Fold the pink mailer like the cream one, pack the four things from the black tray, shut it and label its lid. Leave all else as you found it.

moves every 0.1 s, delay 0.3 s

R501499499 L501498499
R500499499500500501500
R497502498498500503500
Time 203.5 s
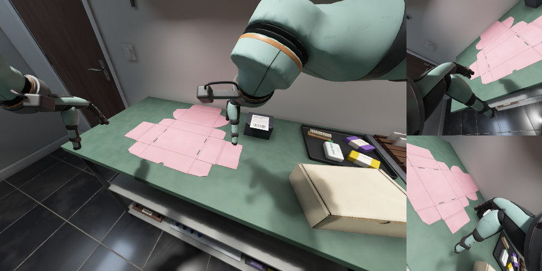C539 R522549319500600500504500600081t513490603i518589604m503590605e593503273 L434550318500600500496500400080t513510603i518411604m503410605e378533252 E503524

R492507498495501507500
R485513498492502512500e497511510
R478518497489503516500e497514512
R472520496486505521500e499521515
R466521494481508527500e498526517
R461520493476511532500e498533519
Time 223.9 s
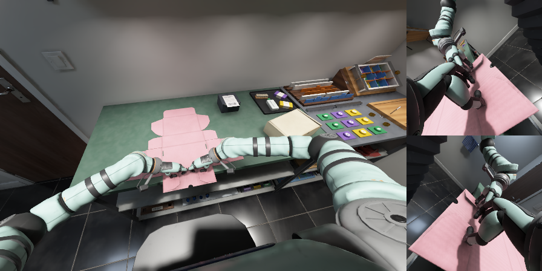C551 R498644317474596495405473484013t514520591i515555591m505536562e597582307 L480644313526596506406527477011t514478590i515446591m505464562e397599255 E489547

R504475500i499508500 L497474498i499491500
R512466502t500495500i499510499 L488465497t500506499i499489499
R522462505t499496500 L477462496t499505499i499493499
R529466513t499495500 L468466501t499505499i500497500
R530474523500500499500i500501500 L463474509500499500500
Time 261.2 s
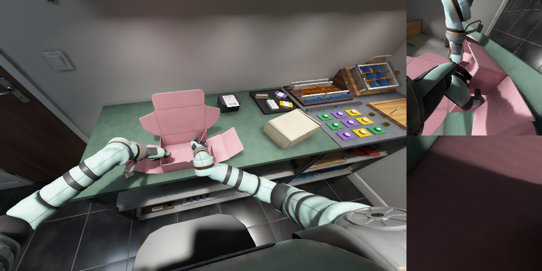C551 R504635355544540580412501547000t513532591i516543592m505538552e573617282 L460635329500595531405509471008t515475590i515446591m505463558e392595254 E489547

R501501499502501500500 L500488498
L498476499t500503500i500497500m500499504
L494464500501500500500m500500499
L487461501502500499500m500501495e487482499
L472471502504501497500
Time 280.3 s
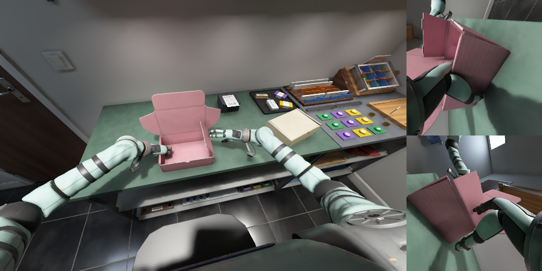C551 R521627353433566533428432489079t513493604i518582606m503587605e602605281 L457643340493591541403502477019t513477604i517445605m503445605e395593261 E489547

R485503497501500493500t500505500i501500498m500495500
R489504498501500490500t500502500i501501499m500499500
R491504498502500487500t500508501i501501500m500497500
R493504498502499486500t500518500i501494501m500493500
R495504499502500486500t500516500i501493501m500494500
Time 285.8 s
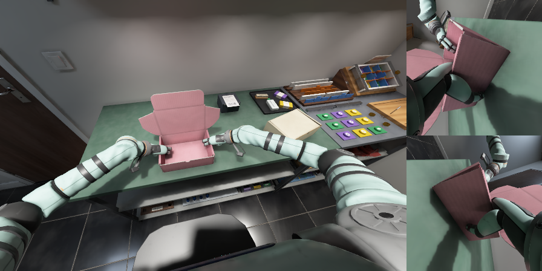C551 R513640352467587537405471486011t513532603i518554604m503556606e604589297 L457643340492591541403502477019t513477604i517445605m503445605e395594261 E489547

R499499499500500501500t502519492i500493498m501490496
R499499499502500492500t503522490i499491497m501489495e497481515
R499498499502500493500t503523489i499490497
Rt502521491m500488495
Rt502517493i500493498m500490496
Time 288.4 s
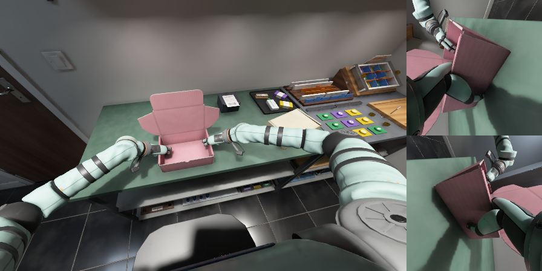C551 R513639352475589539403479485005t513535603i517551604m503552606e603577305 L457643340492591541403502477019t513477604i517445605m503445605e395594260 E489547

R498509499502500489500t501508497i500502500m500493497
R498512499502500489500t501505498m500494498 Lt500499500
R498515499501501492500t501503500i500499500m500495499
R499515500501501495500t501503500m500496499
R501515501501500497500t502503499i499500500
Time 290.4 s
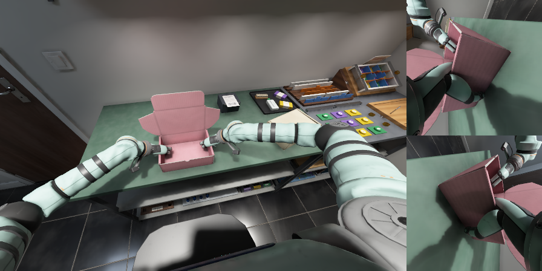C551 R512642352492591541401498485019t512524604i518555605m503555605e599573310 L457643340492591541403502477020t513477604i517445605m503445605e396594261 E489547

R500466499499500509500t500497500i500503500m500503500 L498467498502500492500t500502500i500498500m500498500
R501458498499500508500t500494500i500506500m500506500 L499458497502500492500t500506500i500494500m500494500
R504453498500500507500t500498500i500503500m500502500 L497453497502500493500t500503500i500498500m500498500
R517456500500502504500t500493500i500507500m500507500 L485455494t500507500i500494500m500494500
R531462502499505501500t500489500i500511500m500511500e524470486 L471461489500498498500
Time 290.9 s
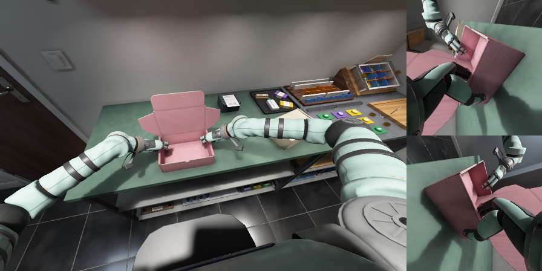C551 R512631351482590540402488485030t512518604i518560605m503561605e603569308 L456631340501590543404512477029t513481604i518439605m503439605e392590258 E489547

R536476498499511499500t500484500i500515500m500515500e523472483 L465468480498494498500
R535487495500516499500t500487500i500513500m500513500 L463474472496491498500
R533493493500518499500 L463478468496490498500
R532495493499519499500 L463481467496489498500
R532495494499519499500 L462481467495488498500
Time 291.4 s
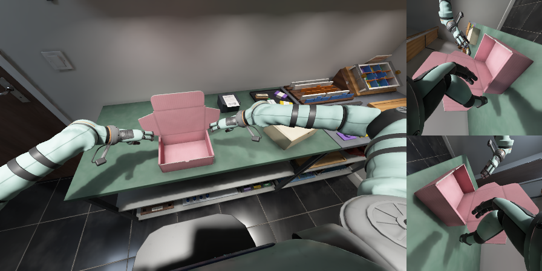C551 R528612351485589542401484501063t512502604i518578605m503577605e617552299 L441609332504590542407519469043t512489604i518433605m503433605e377574247 E489547

R532496494500519498500 L462481467495488497500
R532496494500519498500 L462481467495489497500
R531495495500518499500 L463481468495489498500
R525496495500515499500 L470485473496491499500
R519497496500512499500 L479488479497494499500e513442483
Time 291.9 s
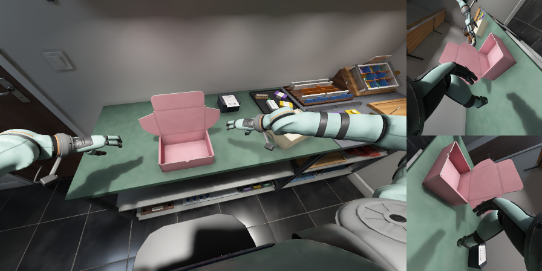C551 R545610349502590544406486532070t512499604i518581605m503581605e625551289 L422599315500593536416520450043t512489604i518433605m503433605e370557227 E489547

R517498497499510499500 L483490483497495499500e520436496
R517498498499509499500 L481490484498494499500e521447495
R518497497500510500500 L477487483498492499500e515470484
R518496496500511500500 L477487481498493499500e509489477
R517496495500511499500 L478488479498493499500e508495475
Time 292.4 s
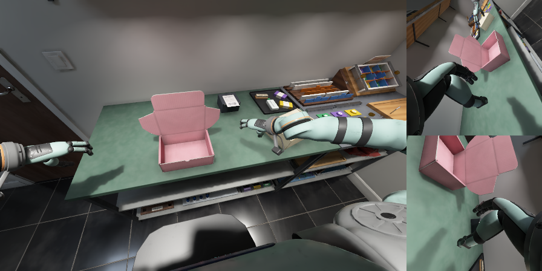C551 R558608347515590541418488556070t512499604i518581605m503581605e630546280 L407592302497595530425518436043t512489604i518433605m503433605e378519213 E489547

R521496495500513498500 L485492483498495498500e506498482
R528495495500516499500 L495496492
R532496496499518499500
R533496496499519499500
R533495495499519499500
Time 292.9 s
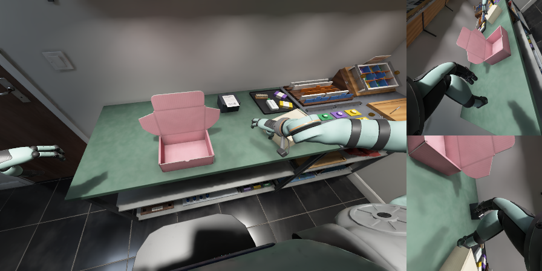C551 R571607345525590536434489575070t512499604i518581605m503581605e632540275 L398587294497596527433518428043t512489604i518433605m503433605e382515203 E489547

R532495494499518499500 L500499499
R532495494499518498500
R532494495499519498500
R532494495499519499500
R533495495499519499500
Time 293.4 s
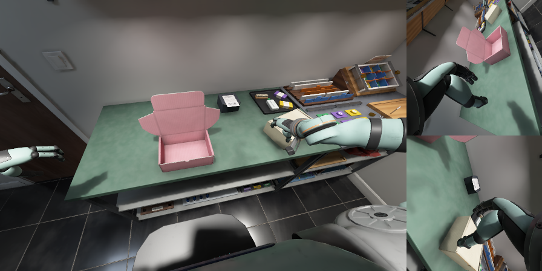C551 R589605342537590522465492593070t512499604i518581605m503581605e632532269 L398587294497596527433518428043t512489604i518433605m503433605e381515203 E489547

R534495495499519499500
R533495495499519499500
R533495495499518499500
R533495495499518500500
R533495495499519500500
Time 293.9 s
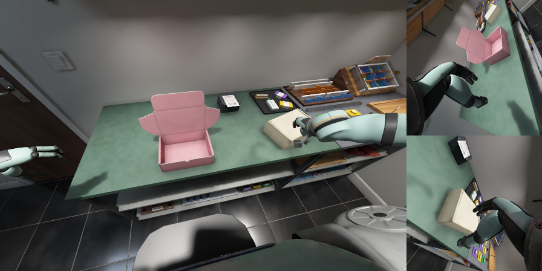C551 R608603340544590505501494600070t512499604i518581605m503581605e631526266 L398587294497596527433518428043t512489604i518433605m503433605e381515203 E489547

R533495495498519499500
R533495495498519499500
R533495495499518500500
R534495495499518500500
R534495495499519499500
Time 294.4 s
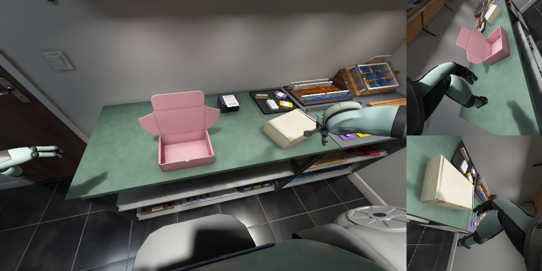C551 R625601337543590489532496594070t512499604i518581605m503581605e631523265 L398587294497596527433518428043t512489604i518433605m503433605e381515203 E489547

R533494495499519499500
R533494495498518500500
R534495495498518500500
R534495495499519499500
R534495495499519499500
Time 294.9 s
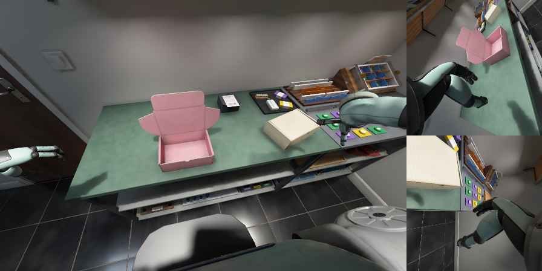C551 R643599334536589472564498577070t512499604i518581605m503581605e631524265 L398587294497596527433518428043t512489604i518433605m503433605e381515203 E489547

R533495495499518500500
R524496496499513500500
R510497498
hold
hold
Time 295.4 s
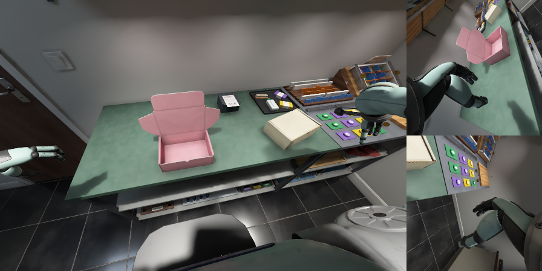C551 R662597331522589459587501549070t512499604i518581605m503581605e632530268 L398587294497596527433518428043t512489604i518433605m503433605e381515203 E489547

R499498498500500499500
hold
hold
L499498499
hold
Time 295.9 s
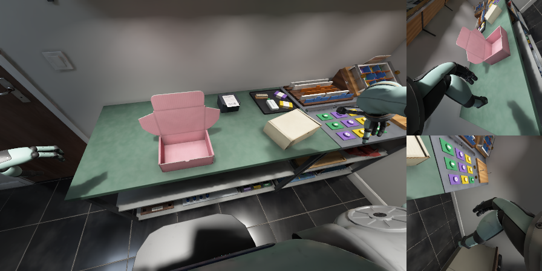C551 R662597331523588459588500548070t512499604i518581605m503581605e632530268 L398587294497596527433518428043t512489604i518433605m503433605e381515203 E489547

hold
hold
B499498503
B497491510
L501498498500500501500 B495482519
B492474528
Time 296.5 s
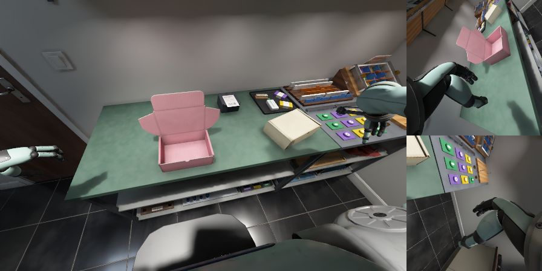C551 R663597331523588459588500548070t512499604i518581605m503581605e632530268 L398587294497596527433518428043t512489604i518433605m503433605e382515203 E489547

B490466536
B488458544
B486452552
B485446558
B485441563
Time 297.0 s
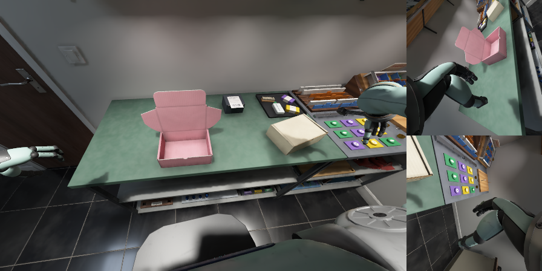C551 R663597331523588459588500548070t512499604i518581605m503581605e633530268 L398587294496596527432517428043t512489604i518433605m503433605e383515203 E489547

B484438566
B483436569
B483434570
B483434570
B483436568
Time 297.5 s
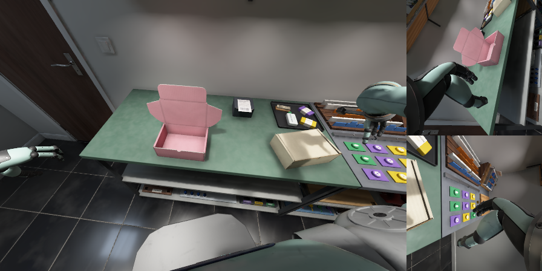C551 R663597331523588459588500548070t512499604i518581605m503581605e632530269 L398587294496596527433517428043t512489604i518433605m503433605e382515203 E489547

B484439565
B485443562
B486448557
L497500501 B487453550
B489460542
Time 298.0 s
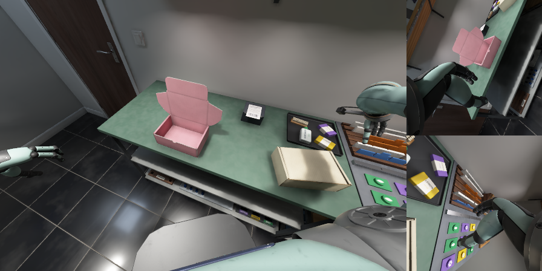C551 R662597332522588459588500548070t512499604i518581605m503581605e629530266 L398587294496596527432517428043t512489604i518433605m503433605e377515207 E489547

B491468534
B493476526
B495484517
B497493508
hold
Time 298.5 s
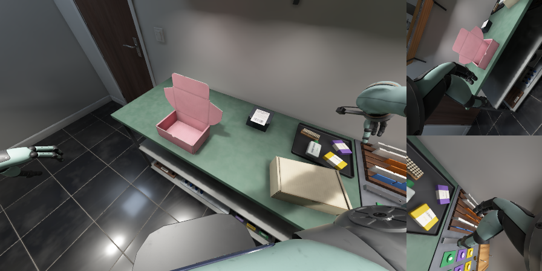C551 R662597331522588459588500548070t512499604i518581605m503581605e630530268 L397586294496596527432517428043t512489604i518433605m503433605e380515203 E489547

hold
hold
hold
hold
hold
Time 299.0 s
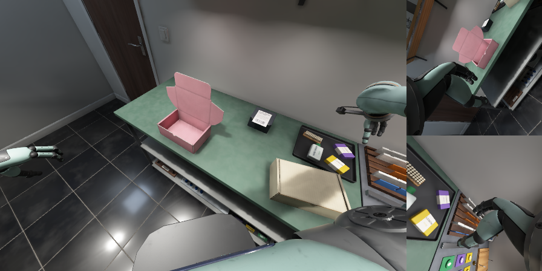C551 R662597331523588459588500548070t512499604i518581605m503581605e632530268 L398587294496596527433517428043t512489604i518433605m503433605e382515203 E489547

hold
hold
hold
R499500499 L499501499
R500506499e500507501 L500506499e498511499
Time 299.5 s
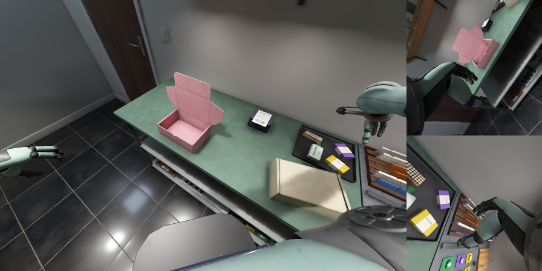C551 R662597331523588459588500548070t512499604i518581605m503581605e632530268 L398587294496596527432517428043t512489604i518433605m503433605e381515203 E489547

R500515499e499513502 L500515500e498521499
R500522500e498517504 L500522500e499526500
R500523501500500500500e498518505 L500524500499500500500e499526500
R499520500e497515504 L499521500e500523500
R499517498e496511503 L499517499e502522498
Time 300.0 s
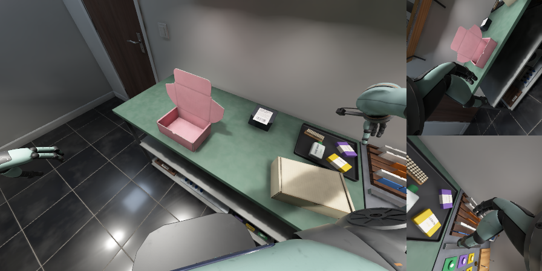C551 R663598330523588458588500548070t512499604i518581605m503581605e632529267 L398588293496596527432517428043t512489604i518433605m503433605e381515202 E489547

R500515498e495509504 L500515497501500500500e503522496
R500510498e493505503 L500511497e504521494
Re495500502 L500503498e502513495
R500498498
hold
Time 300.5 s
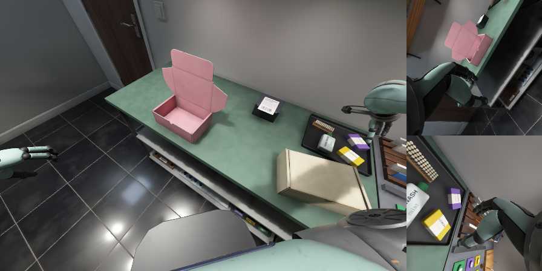C554 R664596323523588458588500548070t512499604i518581605m503581605e631522263 L399585287496596526432517428043t512489604i518433605m503433605e383516194 E489547

hold
L500499499
E497500
E481500
E453500
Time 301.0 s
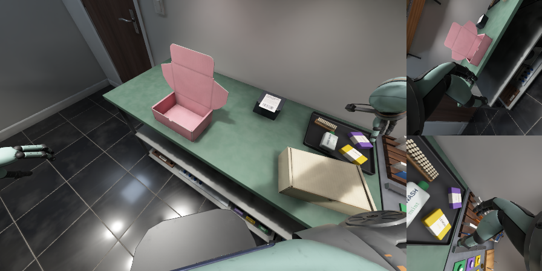C554 R664595323522588458588500548070t512499604i518581605m503581605e630521263 L400585286496596527432517428043t512489604i518433605m503433605e383517193 E489547

E426500
E413500
E424500
E451500
hold
